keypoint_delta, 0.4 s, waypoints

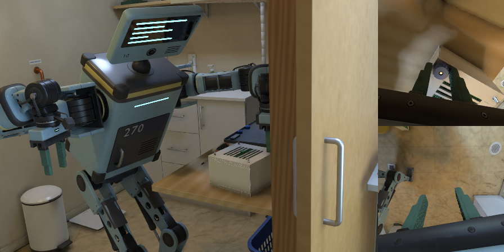R -398 369 1054, 0 100 0, -34 0 -94, 50. L 240 423 1258, 1 100 1, -42 1 -91, 32. Base. Camera 542, -2 26 97, 100 7 0

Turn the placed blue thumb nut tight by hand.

R500500500 L501500500527499528470500472 B500500500
